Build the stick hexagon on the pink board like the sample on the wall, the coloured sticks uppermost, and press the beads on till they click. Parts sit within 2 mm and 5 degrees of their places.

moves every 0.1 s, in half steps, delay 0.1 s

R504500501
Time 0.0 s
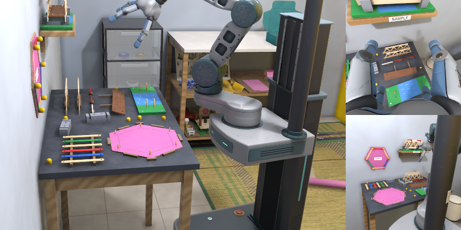C522 R459585676431571515559542569161t500407658i593500658m500593658r407500658e569561644

B496500500
B486500500
B480500501
R507500504 B483500502
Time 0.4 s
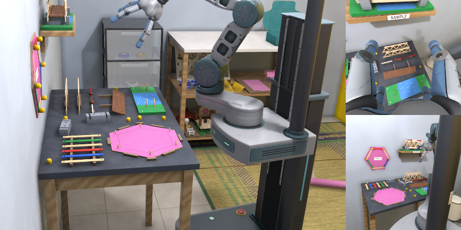C522 R462585678432571516559542569161t500407658i593500658m500593658r407500658e571562644

hold
hold
hold
hold
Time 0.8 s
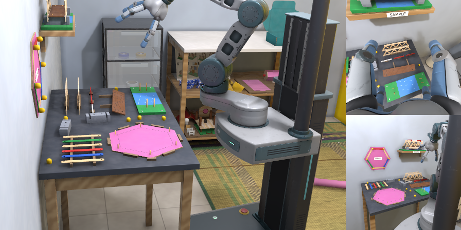C522 R465585678431571515559542569161t500407658i593500658m500593658r407500658e576562646

hold
hold
Ri502500499r498500499 B500500500
Ri510500495r490500495
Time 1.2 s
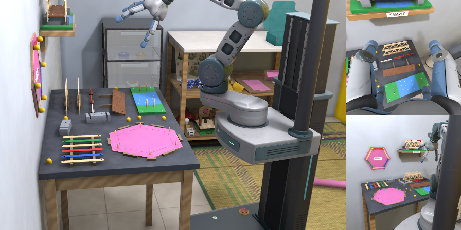C522 R465585678431571515559542569161t500407658i593500658m500593658r407500658e576562646

Ri519500490r481500490
Ri519500490r481500490
Ri520500487r480500487
Ri514500490r486500490
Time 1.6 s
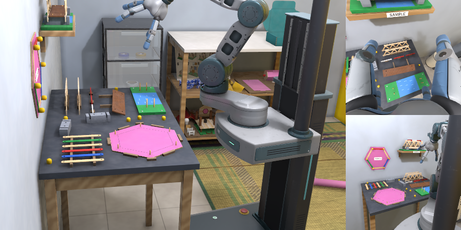C522 R465585678431571515559542569161t500407658i611500649m500593658r389500649e576562646

hold
Ri506500495r494500495
hold
Rt500508500m500499499
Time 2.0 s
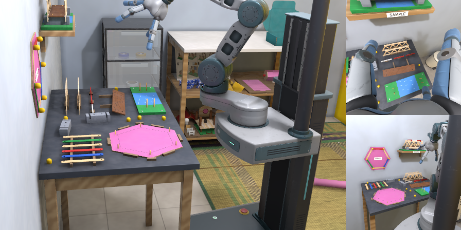C522 R465585678431571515559542569161t500407658i622500640m500593658r378500640e576562646

Rt500527506m500480506
Rt500537507
Rt500537503m500480505
Rt500536498m500479503
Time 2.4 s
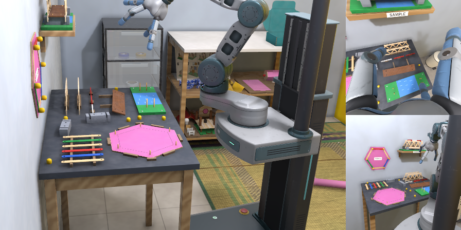C522 R465585678431571515559542569123t500436664i624500639m500578662r376500639e576562646

Rt500535494m500479502
Rt500528494m500479501
Rm500479499
Rt500507498m500479498
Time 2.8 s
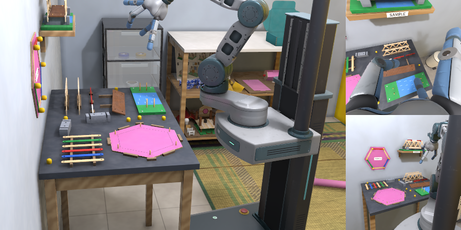C522 R465585678431571515559542569059t500476658i624500639m500555665r376500639e576562646

Rt500502500m500480497
Rm500480496
Rm500481495
Rm500486495
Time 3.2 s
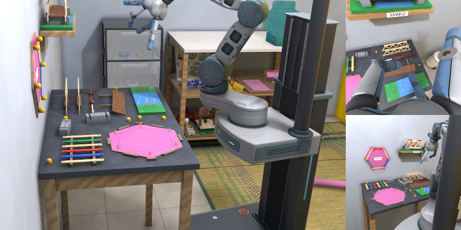C522 R465585678431571515559542569032t500480658i624500639m500531661r376500639e576562646

Rm500492497
hold
R506502502
hold
hold
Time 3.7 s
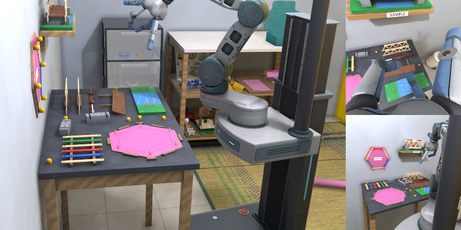C522 R465585678431571515559542569022t500480658i624500639m500521658r376500639e576562646

hold
R500508487501498498500t500501499m500498499
R496516472503496497500t500501500m500499500
R491528447504494493500m500499500
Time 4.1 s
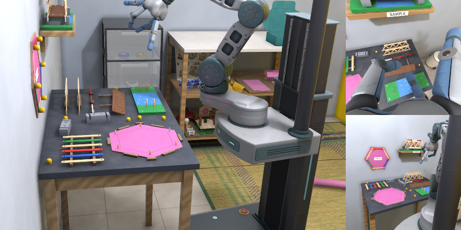C522 R465585678432571515559542569021t500480657i624500638m500520658r376500639e576562645

R488536429505492489500
R485542414509488486500
R483546407509486484500
R484548405510484482500
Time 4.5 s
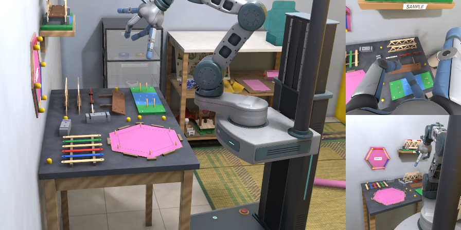C522 R462592664436575514557535575020t500481658i624500638m500519658r376500639e573563639

R484548405510484482500
R482546404510482482500
R480546402510480480500
R480548402508478480500
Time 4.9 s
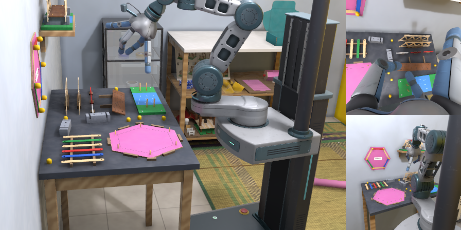C522 R458602644445582512551522583019t500481658i624500638m500519658r376500639e567561631

R480548402508478480500
R482548404508476480500
R482548404507476479500
R482548404506476481500
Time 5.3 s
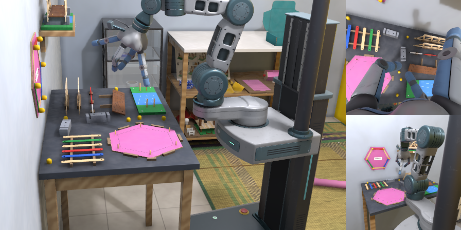C522 R454612623456589510540509591019t500481658i624500638m500519658r376500639e555556626

R482548404504474487500
R484548405502474492500
R484548405499474497500
R485548405496474501500
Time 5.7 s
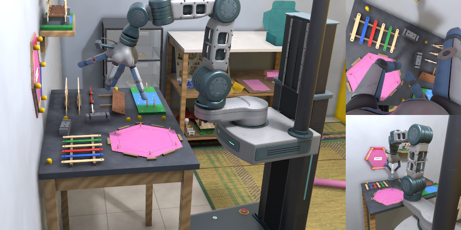C522 R450622603465593506523502597019t500481658i624500638m500519658r376500639e543554619

R485548405495472503500
R485548405494474505500
R484548405492474504500
R483548407494476500500
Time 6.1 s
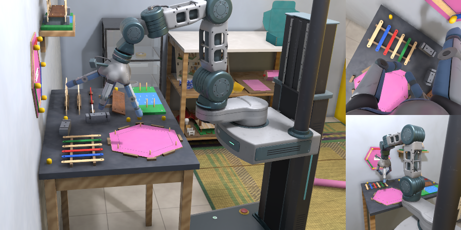C522 R446632583464593498505504600019t500481658i624500638m500519658r376500638e535554613

R482548411495478494500
R483544419501482484500
R485538433506486475500
R487532448509488471500
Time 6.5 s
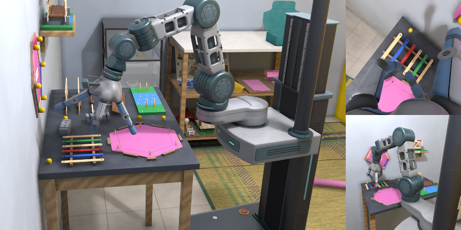C522 R442642564470595491490506599019t500481658i624500638m500519658r376500638e523557604

R488528457511490472500
R490528464510492476500
R492532466509494478500
R494536471505494483500
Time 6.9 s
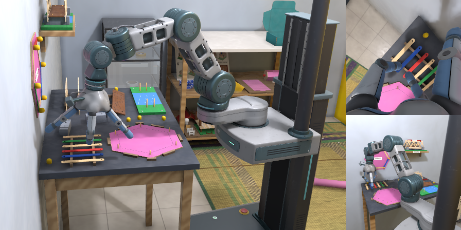C522 R439648554491600497483501599019t500481658i624500638m500519658r376500638e508566593

R496536474504496489500
R499530483
R501522490
R501512498
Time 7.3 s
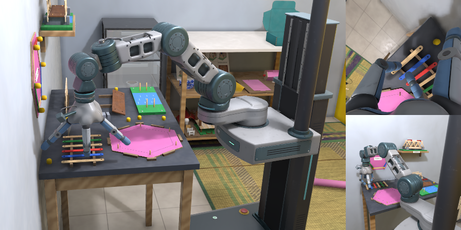C522 R438655548500600501480499598019t500481658i624500638m500519658r376500638e500576586

R502504501
hold
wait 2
R502504501500498500500
R500510500
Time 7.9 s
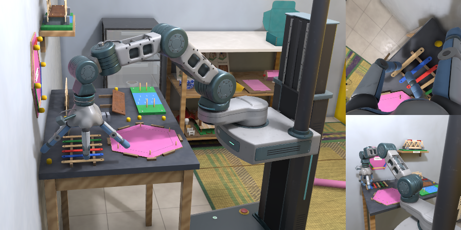C522 R438657548500600500480500598019t500481658i624500638m500519658r376500638e500576586

R500518500
R500524500498500499500
R502524501
R501520503
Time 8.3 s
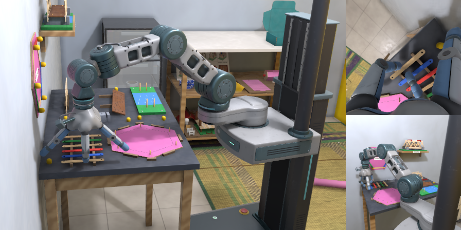C522 R437660547500600500479500598019t500481658i624500638m500519658r376500638e499577585

R504514501
R504508501
R504504501
hold
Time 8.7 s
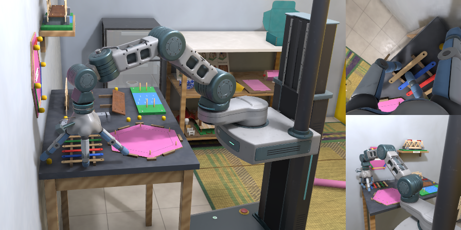C522 R437663547500600500480500598019t500481658i624500638m500519658r376500638e498578585

hold
Rt500505500m500495500
hold
Rt500505500m500495500
Rt500503499i499500500m500495498r501500500
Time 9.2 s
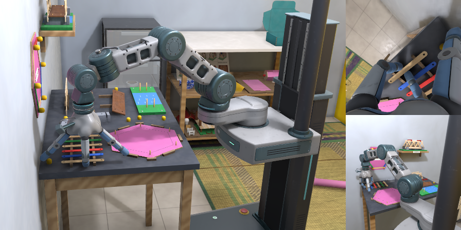C522 R437663547500600500479500598012t500485658i624500638m500516658r376500638e498578585

Rt500503498i497500503m500495497r503500503
R504502501t500504498i495500504m500494497r505500504
Ri493500505r507500505
Ri494500505r506500505
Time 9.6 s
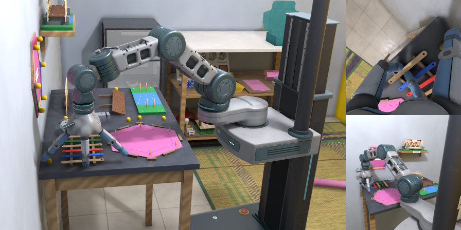C522 R437663547500600500480500598010t500486657i620500641m500515657r380500641e498578585

Ri494500505r506500505
hold
R505494504i496500503r504500503
R508480507
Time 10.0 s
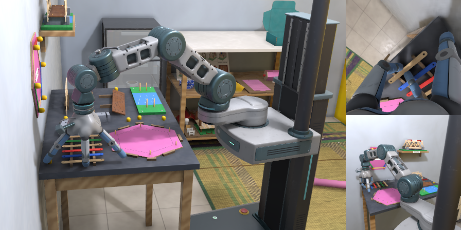C522 R437663547500600500479500598010t500486657i614500647m500515657r386500647e498578585

R517470512499502504500i499500500r501500500
R533466521495508509500
R544470526491512516500i499500500r501500500
R546478527485514522500
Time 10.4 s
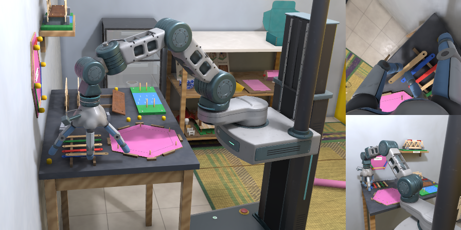C522 R442657550496600497483502599010t500486657i612500647m500515657r388500647e503572588

R546488527482516526500
R546494527482516526500
R549498530481518521500
R556500534482522517500
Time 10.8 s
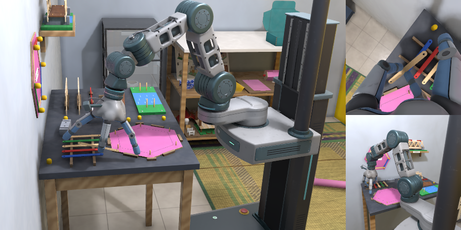C522 R450654555477596486493512599010t500486657i611500648m500515657r389500648e519559598

R558500537487526507500e547482538
R556500534497524491500
R545504529505522476500
R537504522511518472500
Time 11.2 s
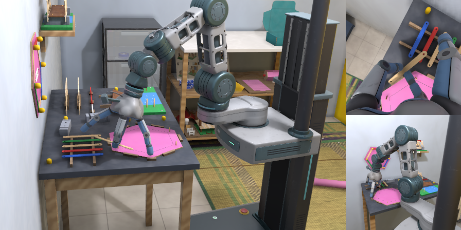C522 R461654562473595484510519598010t500486657i611500648m500515657r389500648e532554607

R534504519513514473500
R530504518512512474500
R528506517511512478500
R528510517510512480500
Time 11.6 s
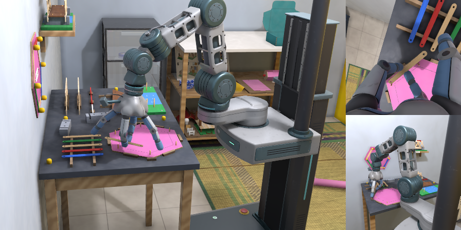C522 R468655566490599494523509597010t500486657i611500648m500515657r389500648e530555605

R530514518509512484500
R530518518507510490500
R526522517504506495500
R517520512
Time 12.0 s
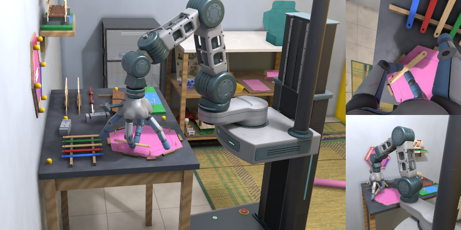C522 R474658569499600500531500595010t500486657i611500648m500515657r389500648e529555603

R509514505
R506508502
hold
hold
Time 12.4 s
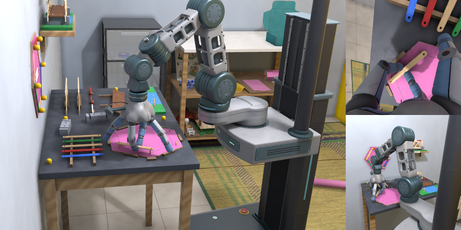C522 R475660570500600500531500595010t500486657i611500648m500515657r389500648e529555603

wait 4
R499498497
R498494493
hold
hold
hold
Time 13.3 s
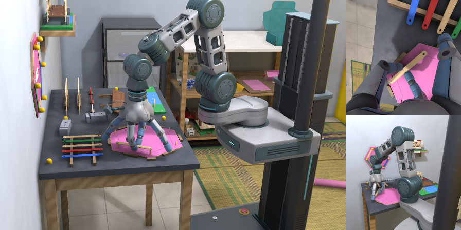C522 R475660569500600500531500595010t500486657i611500648m500515657r389500648e528555603

hold
R502500501
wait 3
R501502503
R501504503
R501506503
R502506501
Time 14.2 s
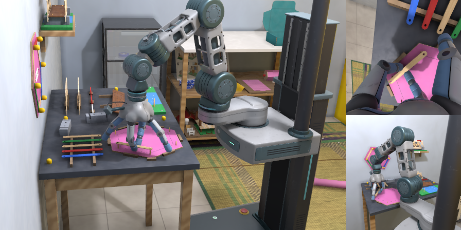C522 R475660569500600500531500595010t500486657i611500648m500515657r389500648e528556603

R502506501
R502508501
R502508501
R502506501
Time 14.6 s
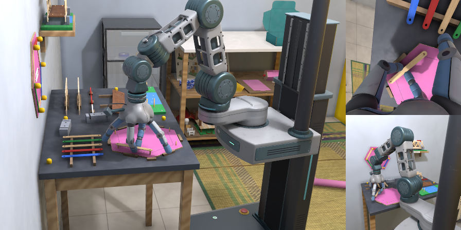C522 R475661569500600500531500595010t500486657i611500648m500515657r389500648e528556603

hold
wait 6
Rt500502499m500497499
Rt500501500m500500499
Rt500498500m500502500
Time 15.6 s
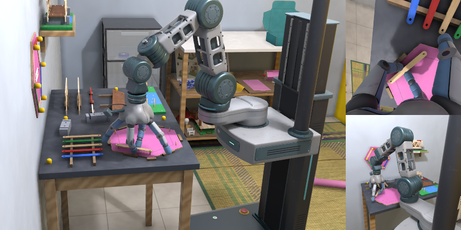C522 R475662569500600500531500595010t500486657i611500648m500515657r389500648e527556602

R504502501t500496500m500504500
hold
Rt500497500i502500499m500502500r498500499
Rt500498500i507500495r493500495
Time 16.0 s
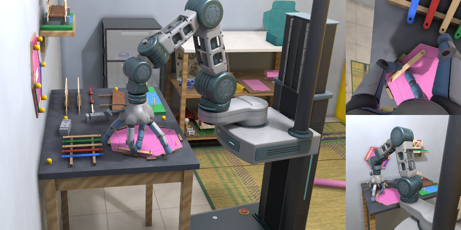C522 R475662569500600500531500595017t500483657i611500648m500518658r389500648e527556602

Ri508500494r492500494
Ri509500494r491500494
Ri506500495r494500495
Ri505500496r495500496
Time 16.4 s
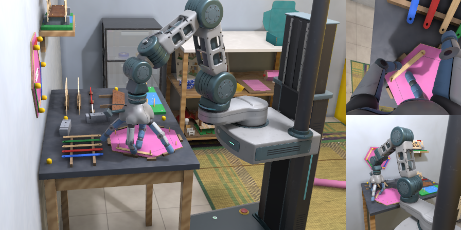C522 R475662569500600500531500595019t500481657i618500643m500519658r382500643e527556602

hold
hold
R497486501
R493470502
R480460504498494506500
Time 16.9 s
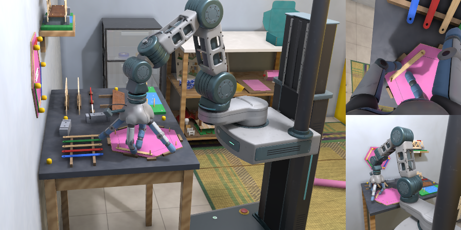C522 R474661569500600500531500595019t500481657i623500639m500519658r377500639e528556603

R469460507495490511500i501500499r499500499
R464468508490486518500
R462478509488484524500
R462486507489484528500
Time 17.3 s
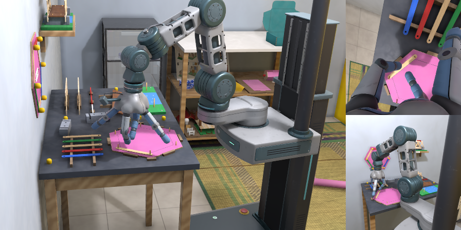C522 R468653570493600496525506597019t500481657i624500639m500519658r376500639e530555606

R460492508490484531500
R453496509493480529500
R445498508497476524500
R439500508505476510500
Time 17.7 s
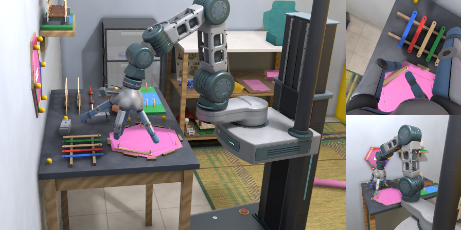C522 R459651571474596487510516598019t500481657i624500638m500519658r376500638e534554611

R439500506513476493500
R446502504515480484500
R455504505515484479500
R463504505513488479500
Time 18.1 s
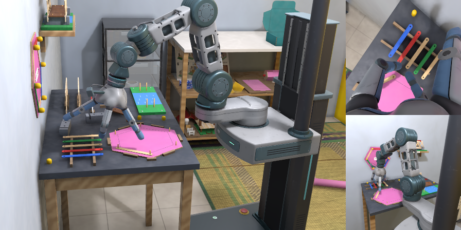C522 R446651573477597490493509599019t500481657i624500638m500519658r376500638e522556609

R465506504513488479500
R466508502510490480500
R466510502509490484500
R465516504505492489500
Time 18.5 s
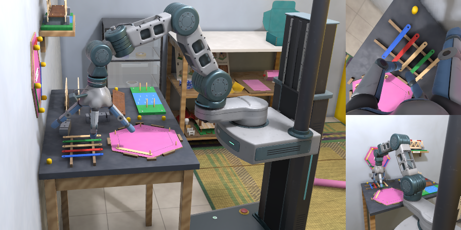C522 R439652574494600497485502599019t500481657i624500638m500519658r376500638e508563604

R469520505502492492500
R480522504
R489518503
R497510501
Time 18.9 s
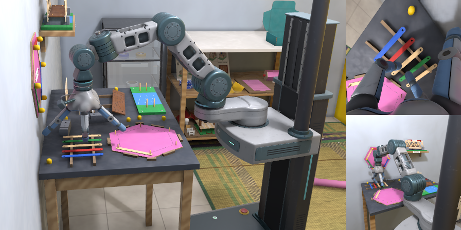C522 R432655574501600500480500598019t500481657i624500638m500519658r376500638e498570602

hold
hold
hold
hold
hold
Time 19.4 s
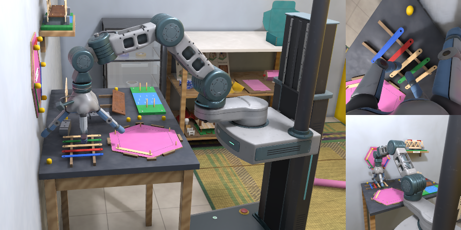C522 R431657574500600500480500598019t500481657i624500638m500519658r376500638e498571602

hold
R504506499
R504510499502500501500
R503518497
R503522497
R504522499
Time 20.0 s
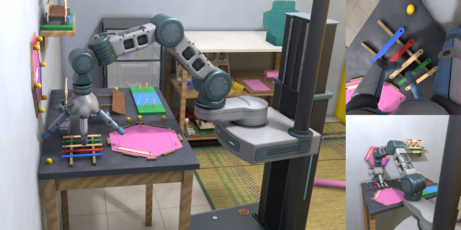C522 R431658574500600500480499598019t500481657i624500638m500519658r376500638e497572601

R504518501
R504514501
R502510501
hold
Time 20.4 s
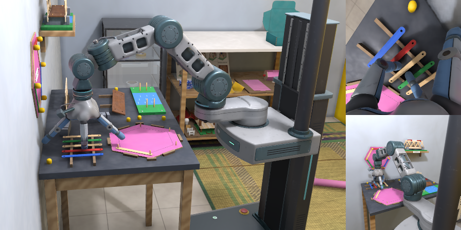C522 R432662574500600501480499598019t500481657i624500638m500519658r376500638e497572600

hold
hold
Rt500505500m500495500
R503500503
Rt500505500m500495500
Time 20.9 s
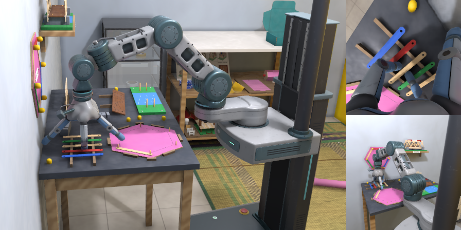C522 R431663574500600501480499598015t500483657i624500638m500517658r376500638e496573600

Rt500503499i499500501m500495498r501500501
Ri497500503m500495497r503500503
R502500501t500504498i495500504m500494497r505500504
Ri495500504r505500504
